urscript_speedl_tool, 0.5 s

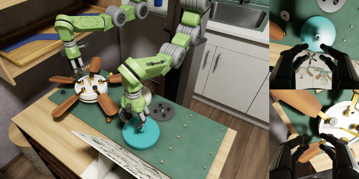R -330 650 849, 0 100 0, 54 0 -84, 30, tips 18 -23 146, 18 23 147, -18 23 147, -18 -23 147. L -20 647 496, 0 100 0, 92 0 -40, 31, tips 19 23 146, 18 -24 147, -18 -23 146, -18 24 147. Base. Camera 786, -2 69 72, 100 3 0

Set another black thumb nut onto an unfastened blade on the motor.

speedl(in_tool([0.008, -0.073, 0.093, 0.00, 0.00, -1.76]), a=5) # right
rq_move(193) # right
set_thumb([0.000, 0.000, 0.000]) # right
set_index([0.000, 0.000, 0.000]) # right
set_middle([0.000, 0.000, 0.000]) # right
set_ring([0.000, 0.000, 0.000]) # right
speedl(in_tool([0.000, 0.000, 0.000, 0.00, 0.00, 0.00]), a=5) # left
rq_move(192) # left
set_thumb([0.000, 0.000, 0.000]) # left
set_index([0.000, 0.000, 0.000]) # left
set_middle([0.000, 0.000, 0.000]) # left
set_ring([0.000, 0.000, 0.000]) # left
set_base([0.000, 0.000, 0.000])
